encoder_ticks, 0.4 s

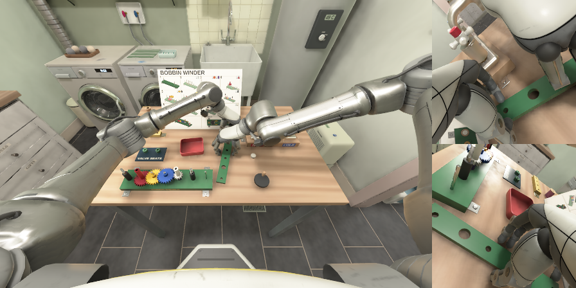R joints 90 56 -106 126 68 -24 19, 523 -46 18, 0 1 -100, 19 98 1, 46, tips 13 20 134, 26 82 135, 7 82 135, -11 43 71. L joints 66 23 -53 84 89 -73 -37, 639 -70 14, 0 0 -100, 18 98 0, 16, tips 16 -28 122, 18 -73 123, 7 -47 74, -10 -43 65. Torso joints 634. Base. Head 0 48. Camera 135 -1 511, 67 0 -75, 0 -100 0
3073,2688,846,3482,2824,1778,2263,46,13,20,134,26,82,135,7,82,135,-11,43,71,2795,2315,1448,3001,3057,1222,1624,16,16,-28,122,18,-73,123,7,-47,74,-10,-43,65,634,0,0,2048,2048,2594

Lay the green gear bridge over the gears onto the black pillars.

3072,2688,846,3482,2824,1778,2263,46,13,20,134,26,82,135,7,81,135,-11,43,71,2802,2317,1452,3004,3061,1215,1629,1,17,-39,119,19,-62,119,7,-47,69,-10,-44,62,634,0,0,2048,2047,2594
